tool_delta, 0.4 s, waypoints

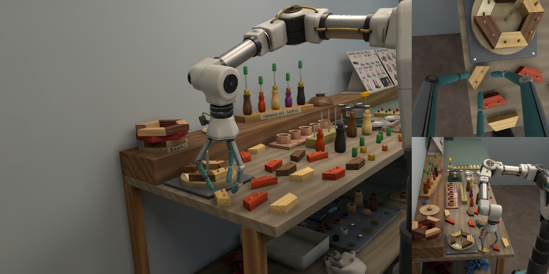R 25 352 957, -2 99 16, 99 0 15, 59, tips 0 -36 199, 31 18 200, -31 18 199. Base. Camera 403, -2 22 98, 100 7 0

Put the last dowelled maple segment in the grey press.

R493499532500500501499t500500500i500500500m500500500 B500500500
